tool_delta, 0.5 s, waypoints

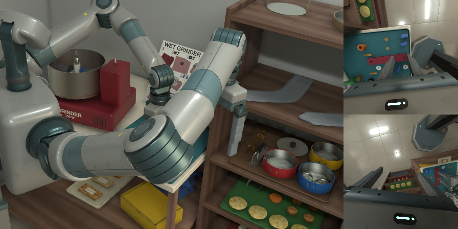R 154 626 898, 0 100 0, -60 0 80, 128. L 8 889 1230, 0 100 0, -49 0 -87, 46. Base. Camera 1012, 4 53 85, 100 -7 0

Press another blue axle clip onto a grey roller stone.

R500501500 L575527547500501505500 B500500500
